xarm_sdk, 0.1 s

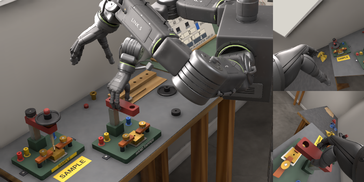R 469 44 162, 1 -1 -100, 41 91 -1, 33, tips 13 16 105, 20 61 105, 6 61 105, -9 36 47, -19 36 42. L 441 311 472, 0 0 -100, -100 0 0, 81, tips 13 10 103, 18 -89 104, 3 -90 105, -11 -90 102, -24 -88 86. Base. Camera 3 1350 1010, 26 -83 -50, -96 -26 -7
right.set_servo_cartesian([468.6, 44.3, 162.4, -179.6, 1.0, 156.0])
right.set_gripper_position(343)
right.move_thumb(13.2, 15.7, 104.6)
right.move_index(20.2, 60.8, 105.2)
right.move_middle(5.9, 60.8, 105.4)
right.move_ring(-8.7, 36.4, 46.7)
right.move_little(-18.5, 35.5, 42.4)
left.set_servo_cartesian([440.7, 311.1, 471.6, -180.0, -0.2, -89.9])
left.set_gripper_position(850)
left.move_thumb(12.6, 10.4, 103.3)
left.move_index(17.7, -89.0, 104.3)
left.move_middle(3.3, -89.5, 105.2)
left.move_ring(-10.5, -90.1, 102.1)
left.move_little(-23.7, -87.9, 85.7)
base.move(0.0, 0.0, 0.0)

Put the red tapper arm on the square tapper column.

right.set_servo_cartesian([468.6, 43.7, 156.8, -179.6, 0.9, 155.9])
right.set_gripper_position(185)
right.move_thumb(15.5, 40.7, 97.5)
right.move_index(18.7, 48.3, 102.3)
right.move_middle(4.7, 49.2, 101.9)
right.move_ring(-9.0, 35.8, 46.5)
right.move_little(-18.2, 35.5, 42.3)
left.set_servo_cartesian([440.6, 311.1, 471.7, -180.0, -0.2, -89.9])
base.move(0.0, -0.2, 0.0)
